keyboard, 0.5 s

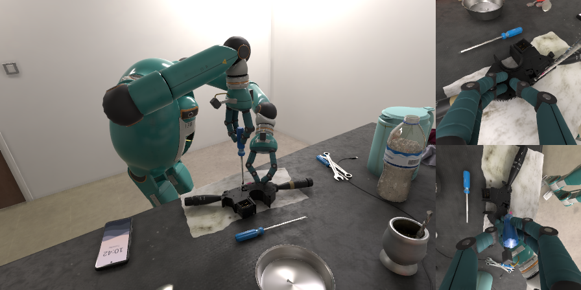R 42 288 655, 0 100 -1, -52 1 85, 9, tips 0 -14 145, 12 11 145, -12 15 146. L 101 435 658, -19 69 -69, -96 0 26, 3, tips 0 10 146, 12 -9 146, -12 -9 147. Camera 493, -3 42 90, 100 8 0

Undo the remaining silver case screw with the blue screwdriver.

R> e56 x9
